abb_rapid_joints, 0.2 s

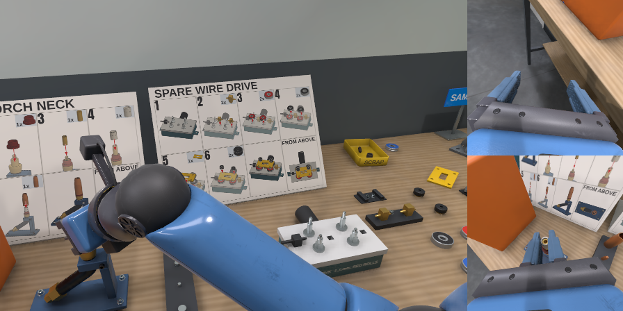R joints -40 25 96 -16 -67 -164, 621 161 159, 77 31 -55, 38 -93 0, 17. L joints 10 -26 121 -33 -48 -139, 411 368 -19, 63 53 -57, 64 -77 0, 94. Torso joints 618. Base. Camera 177 168 479, 74 -48 -47, -54 -84 -1
T_ROB_R: MoveAbsJ [-39.8,25.4,95.8,-15.9,-67.0,-163.7], vmax, fine, tool0;
T_ROB_R: g_MoveTo 16.6;
T_ROB_L: MoveAbsJ [10.4,-26.1,120.8,-32.7,-48.3,-139.0], vmax, fine, tool0;
T_ROB_L: g_MoveTo 94.0;
Set_torso [617.9];
Set_base [0.0,0.0,0.0];

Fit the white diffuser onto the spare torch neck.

T_ROB_R: MoveAbsJ [-39.8,25.0,95.2,-16.1,-65.9,-163.4], vmax, fine, tool0;
T_ROB_R: g_MoveTo 10.8;
Set_base [0.1,-0.1,0.0];
